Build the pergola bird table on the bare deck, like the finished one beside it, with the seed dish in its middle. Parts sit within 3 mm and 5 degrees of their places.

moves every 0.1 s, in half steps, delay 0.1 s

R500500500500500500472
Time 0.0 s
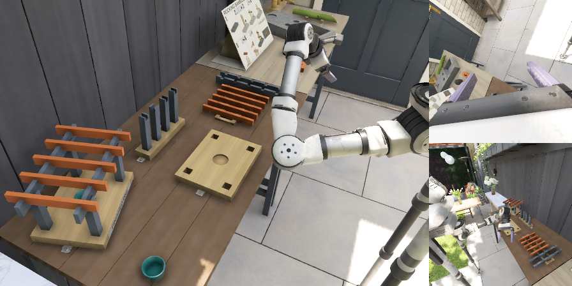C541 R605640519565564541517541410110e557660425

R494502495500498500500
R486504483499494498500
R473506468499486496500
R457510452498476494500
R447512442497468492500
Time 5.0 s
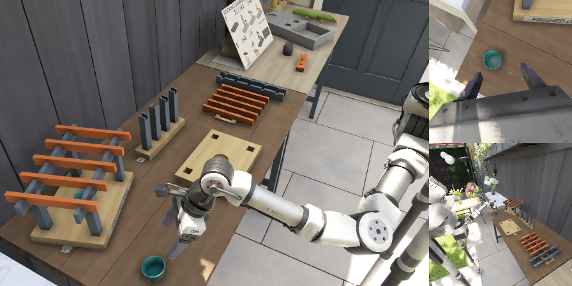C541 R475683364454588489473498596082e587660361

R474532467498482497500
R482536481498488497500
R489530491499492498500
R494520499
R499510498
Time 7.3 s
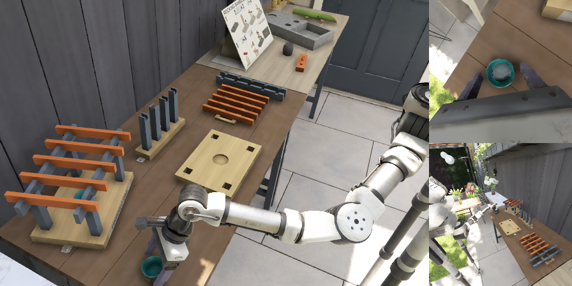C541 R468701359458589483463500593079e582663368

hold
hold
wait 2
R502500499500500500492
hold
hold
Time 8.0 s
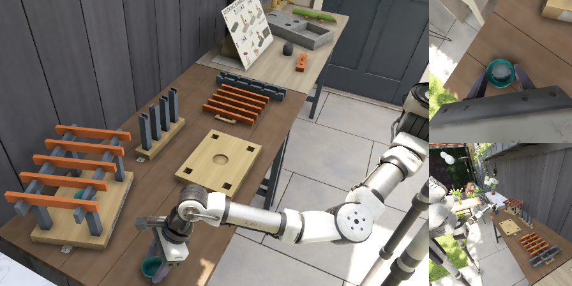C541 R468701359458589483463500593056e582663367

hold
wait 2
R501482504
R505466514500504500500
R515458539500508500500
R527462564500510500500
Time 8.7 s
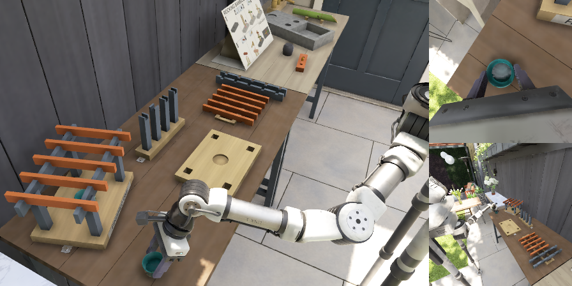C541 R469695362457589484465500594056e583661366

R536470587500514500500
R541478598500516500500
R543486604502518499500e513526498
R544488606502518499500
R544490606500518500500
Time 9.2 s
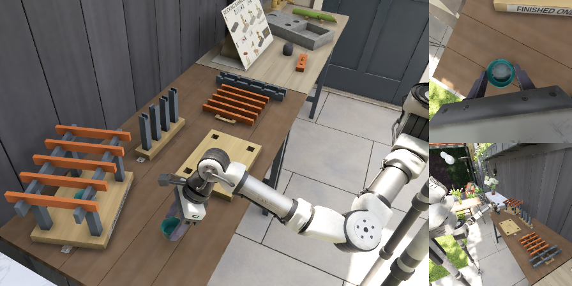C541 R480690387455589491479500598056e587667364

R544490606500518500500
R545492607502520499500
R545492607502520499500
R544490606500520500500
R544490606500520500500
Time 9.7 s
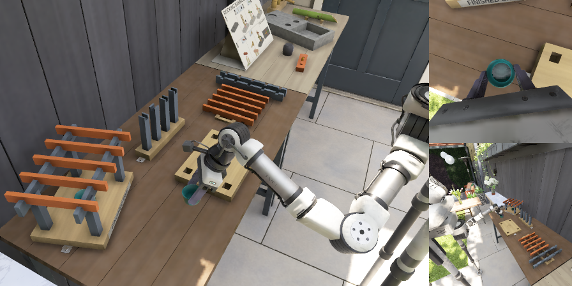C541 R492687415454589498496500600056e586669366

R544490606502520499500
R544490606502518499500
R546490604500518500500
R545492603500518500500e470504538
R543498597500516500500
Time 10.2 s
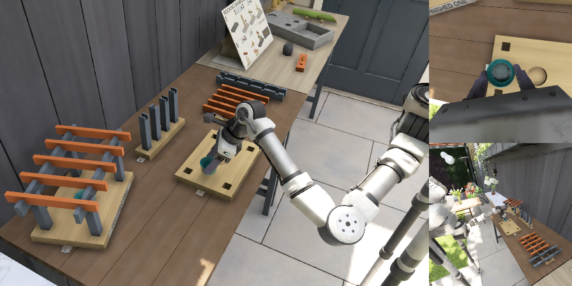C541 R504685442454589506513500599056e580670373

R539504587500514500500
R531510569500510500500
R520516547502508499500
R512526528502506499500
R506530515500504500500
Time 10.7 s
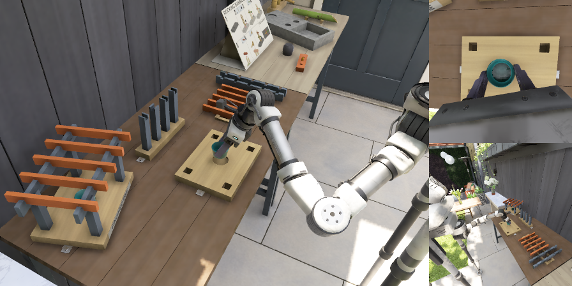C541 R511688458455589510522500598056e576672380

R502524506
R500514500
R500508500
R500504500
hold
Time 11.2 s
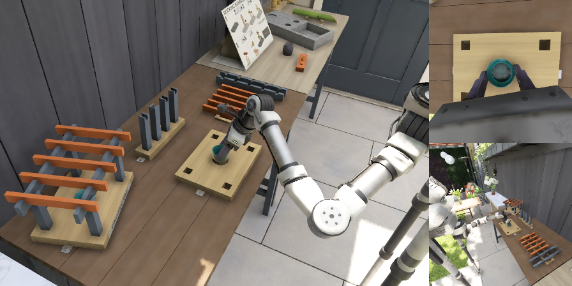C541 R511692459455589510523500597056e577674380

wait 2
R502502499
R504504499
R504508499
R503510500
R500510500
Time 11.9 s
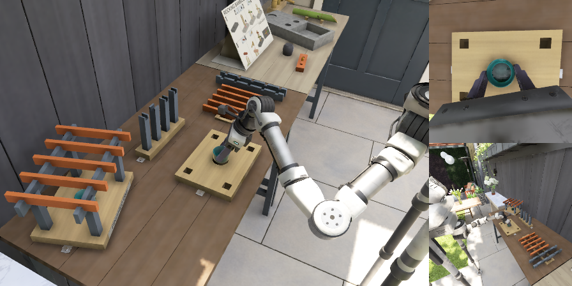C541 R512694459455589510522500597056e578675379

R500510500
R500510500
R500510500
hold
R500502500
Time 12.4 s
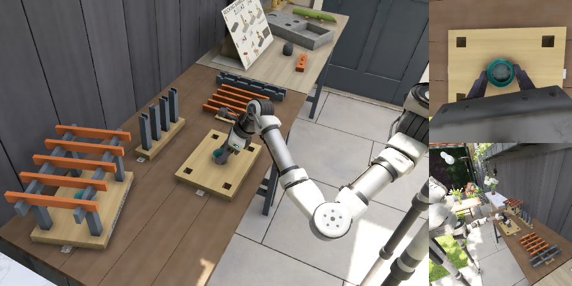C541 R512696459455589510522500597056e579677379

hold
hold
R500500500500500500518
hold
hold
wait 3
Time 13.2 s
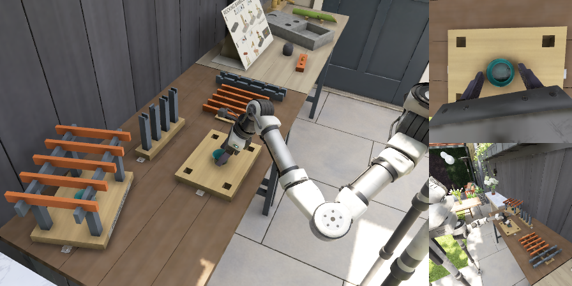C541 R512696459455589510522500597074e579677379

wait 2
R506482498
R512466496
R510460498
R500462500500502500500
R479458505500504500500
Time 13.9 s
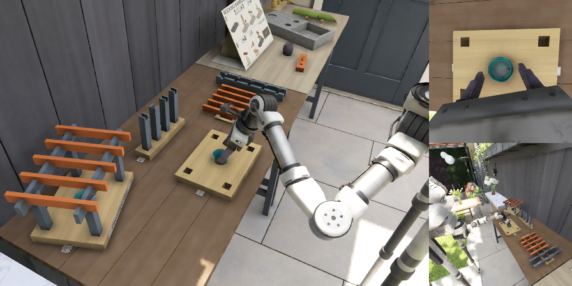C541 R513690459455589510523500597074e577673379

R456448506500504500470
R430442512500506500500
R413442515500510500500
R403444519500510500500
R401446518501510502500
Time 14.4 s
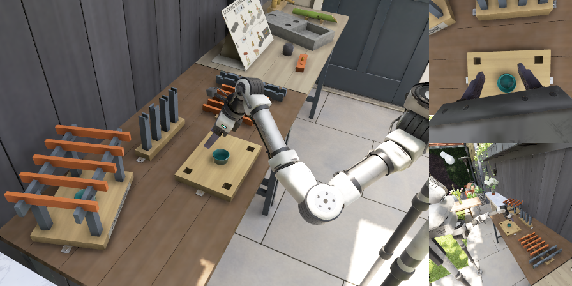C541 R497676461457589513529500596057e567660387

R399448519500510503500
R398450518500510503500
R398452518501512502500
R399454516501512502500
R402458517500510503500
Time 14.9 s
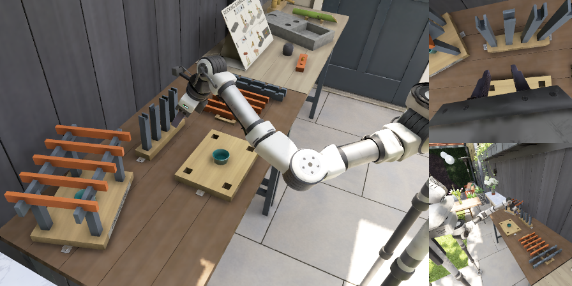C541 R471662467458589518538499592044e558644403

R409466517500508503500
R424482514500506503500
R442496508500504503500
R462514505
R476526504500502503500
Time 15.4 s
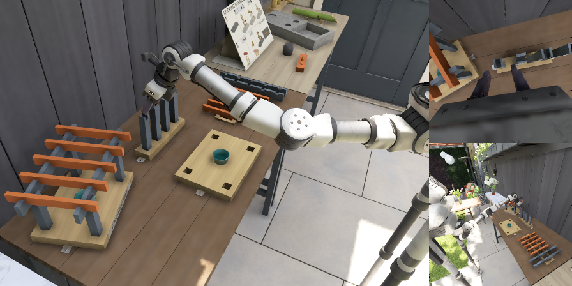C541 R452657470458588521544499590044e554633422

R488524504
R496516501500500500500
R497508500
R497506500
hold
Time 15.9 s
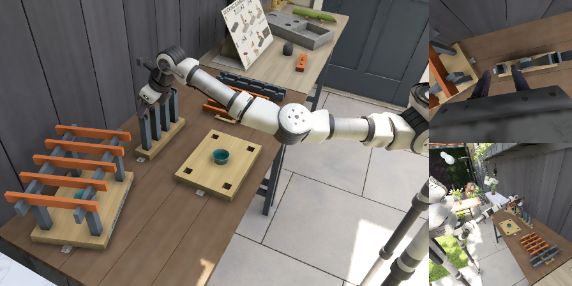C541 R449661471458588521544499590044e554634424

hold
hold
R500518503
R496536505
R493550505
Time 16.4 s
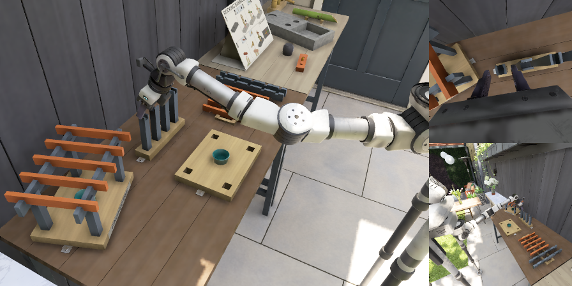C541 R449664471458588521544499590044e554636424

R492552506
R492554506
R492550506
R491544504
R492534503
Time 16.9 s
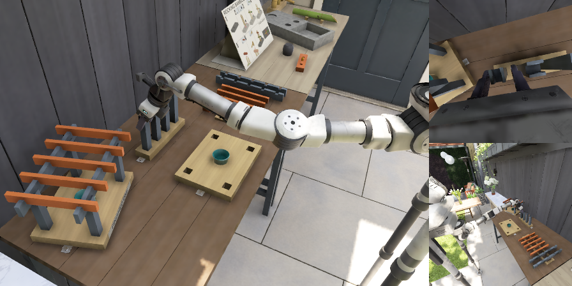C541 R447677473458588521544499590044e554641427

R496518501
hold
R500500500
R500500500500500500471
hold
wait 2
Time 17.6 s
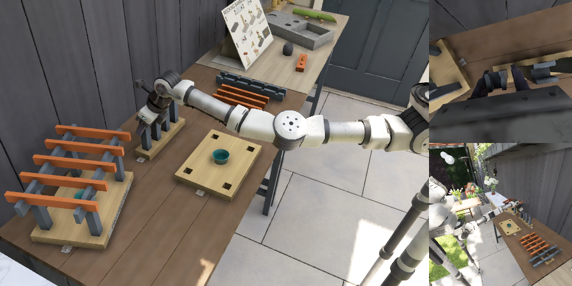C541 R446680473458588521544499590044e554642428

hold
hold
hold
hold
R500482500
R500464500
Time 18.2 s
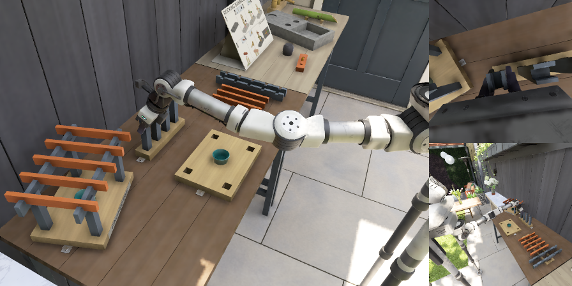C541 R446680473458588521544499590023e554641428

R507452495500494500500
R516454489500486500500
R532462475500476500490e504514443
R548472464500468500500
R559482459500462500500
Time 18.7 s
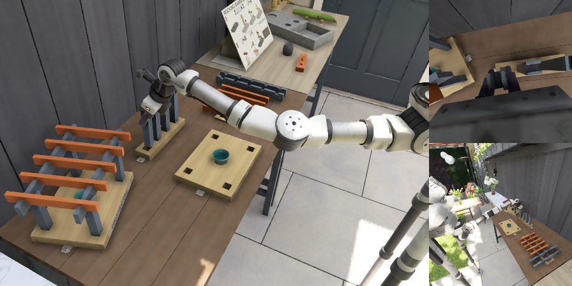C541 R451669469455588516532500595023e555642417

R562488457500462500500
R561492458502462499500
R561496458500462497500
R559498459500460497500
R559496459499460498500
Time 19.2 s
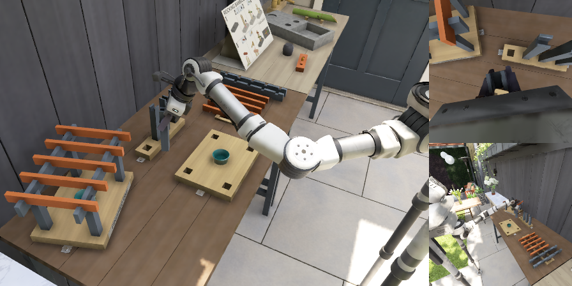C541 R467667458453588500499499600023e558647401

R557496460499462498500
R557498460500462500500e512500465
R557500460502460499500e513480459
R557498460500460497500e517464454
R559496459500462497500e516450457
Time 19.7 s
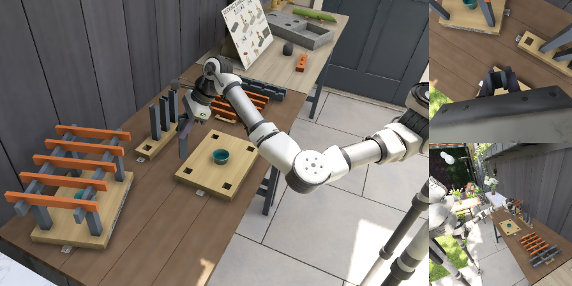C541 R482666448456588484464499593023e562644391

R560498460499462498500e517448459
R560498460499462498500
R562498459500462497500
R562500459502462499500
R564502458500460500500e531404461
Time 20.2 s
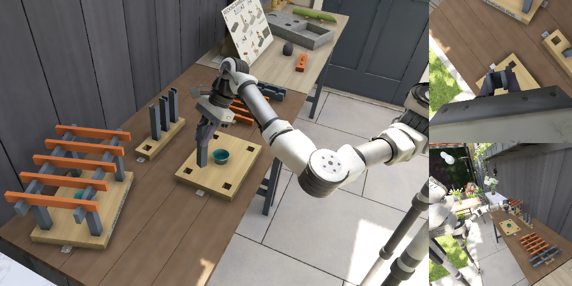C541 R498665437465589470435499576023e567639382

R565504460499462498500e539374458
R565504457500462497500e539400468
R553514468503468498500e528450478
R541520474502474499500e523460484
R526526484499482498500e514466495
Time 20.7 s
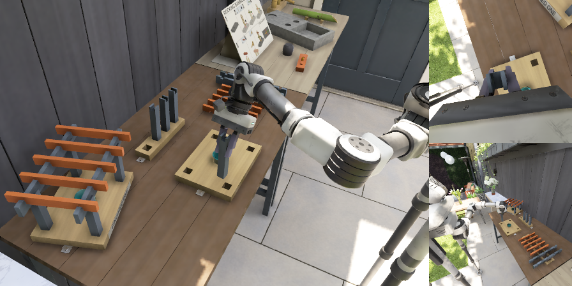C541 R513668428476589461414499551023e575617374

R515528490499488498500e507472503
R505524497e502486503
R500514500
R500508500
R500504500
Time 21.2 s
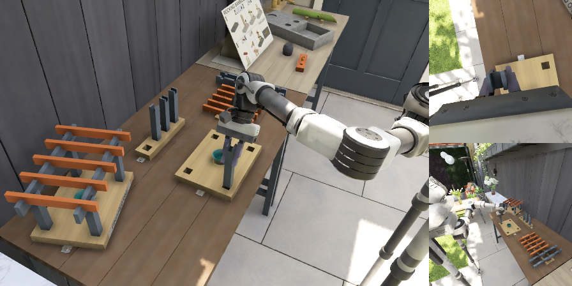C541 R516673426480589459410500544023e576613374

R500502500
hold
hold
R498502501
R498506504
R498510504
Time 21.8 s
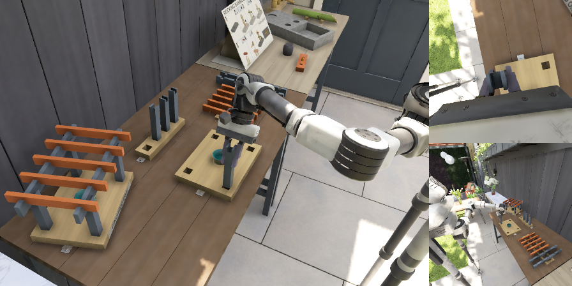C541 R516674426480589459410500545023e576614374

R500510503
R500510500
R500512500
R500512500
R501512502
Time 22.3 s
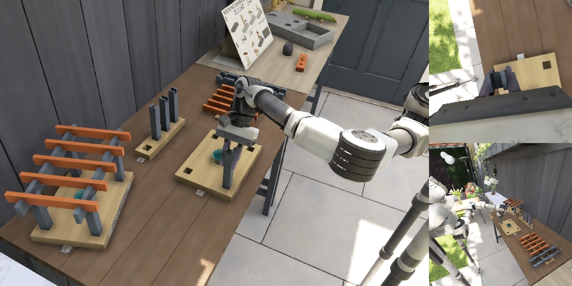C541 R516677427480589459410500545023e575615374

R500510500
R500510500
R500512500
R500512500
R500510500
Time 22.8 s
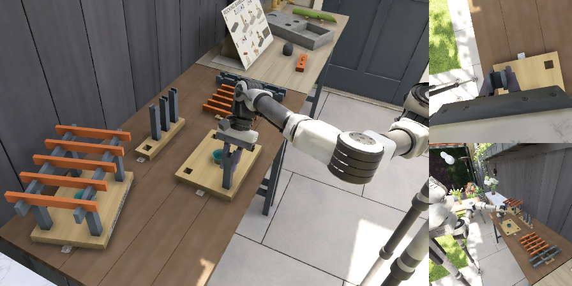C541 R516680427480589459410500545023e575617374

R500506500
hold
hold
R500500500500500500517
hold
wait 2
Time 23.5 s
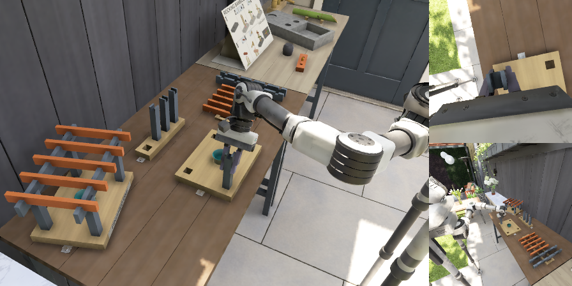C541 R516681427480589459410500545030e574617374

hold
hold
hold
hold
hold
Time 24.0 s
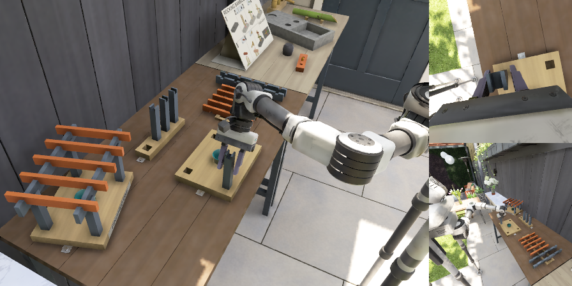C541 R516681427480589459410500545040e574617374

R503480508
R506460513
R510446518
R508444519
R504446517500506500500
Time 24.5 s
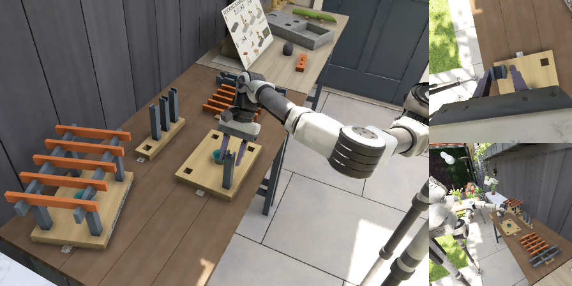C541 R517671430479589459411500545040e575612376

R499448513500512500500
R491442518500522500500
R483436529500530500504
R473442538500536500500
R466456543500538500500
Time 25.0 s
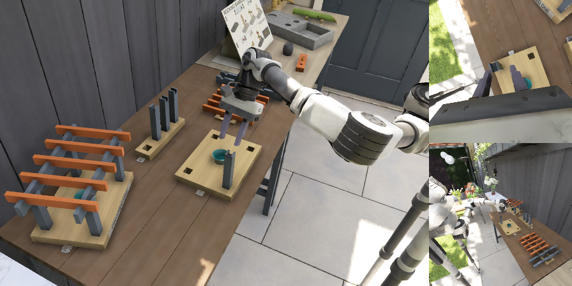C541 R514656436471589464422500563040e576605379

R461468549500540500500
R459478553500540500500
R456488555500540500500
R451494556501538502500
R448498558501538502500
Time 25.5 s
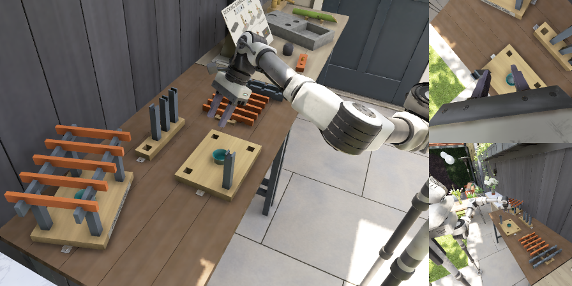C541 R503650450460589477449500586044e571606386

R447502561500538500500
R449504563500540500500
R449504563501540502500
R449502563501540502500
R449502563501538502500
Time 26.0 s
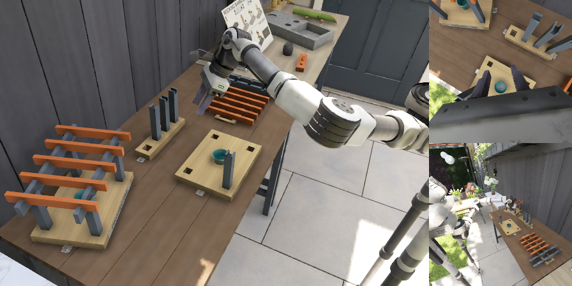C541 R489651466455589493483500599044e565610396

R447504564500538500500
R446504567500540500500
R445506568501540502500
R445508568501538502500
R445510568501538502500
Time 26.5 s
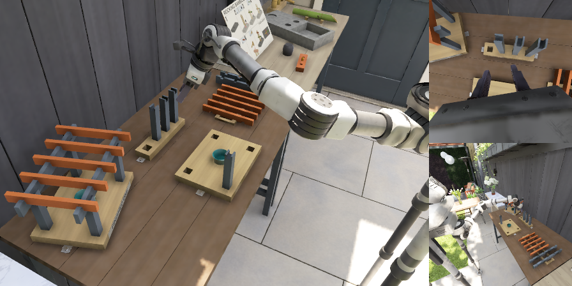C541 R475652484455589509518499598044e558616410

R446514567501536502500
R454518556501530502500
R463524545500524500500
R475528530500518500500
R484532516498510501500
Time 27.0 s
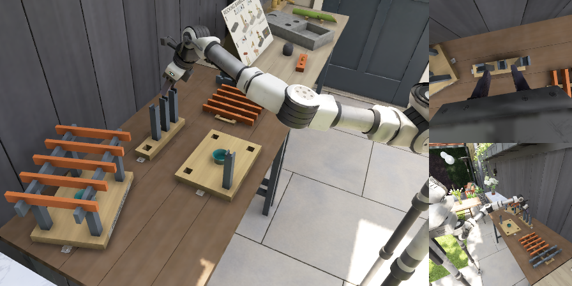C541 R464657497459589520543499590044e555622427

R492524506500504503500
R496514501
R497506500
R498504501
hold
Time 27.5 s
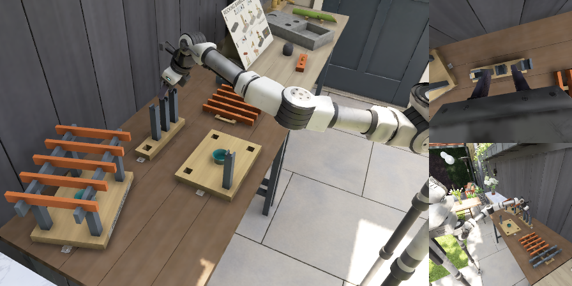C541 R463661498458588521544500590044e555624428

hold
hold
R497518500
R494536502
R491550504
R491552504
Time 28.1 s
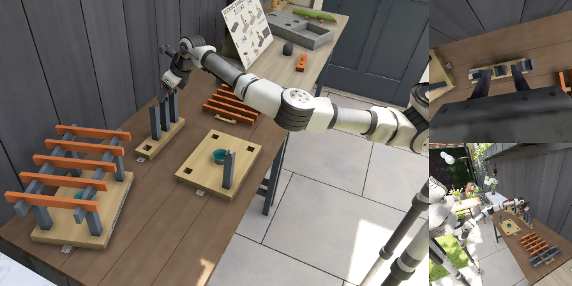C541 R462666498458588521544500590044e554627428

R491554504
R491550504
R492544506
R492534503
R497520502
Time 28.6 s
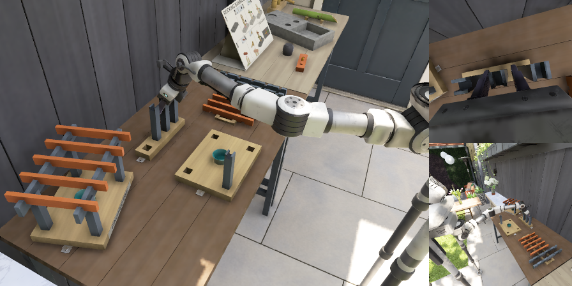C541 R459679500458588521544500590044e554633431

hold
R500500500
R499500498500500500471
hold
hold
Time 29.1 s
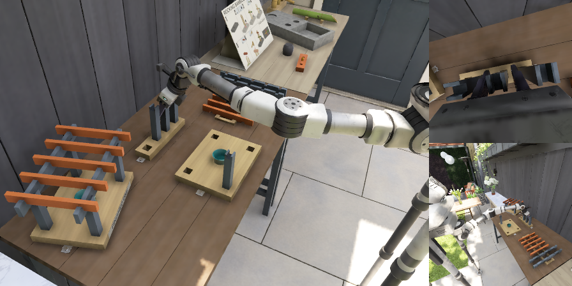C541 R459681500458588521544500590044e554634431

hold
hold
hold
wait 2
R500480500
R502462499
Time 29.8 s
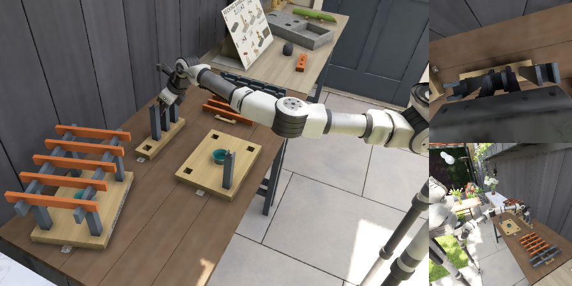C541 R459680500458588521544500590023e554633431

R508452497500494500500
R517454493500486500500
R537462486500476500500
R556470478500468500500
R567480473500464500500e506476442
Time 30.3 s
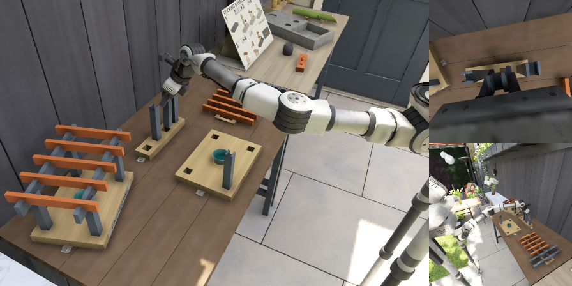C541 R464669498456588516532500595023e555626424

R571488472500462500500
R569494474500460500500
R568496475500460497500
R568496475500462497500
R568496475499462498500
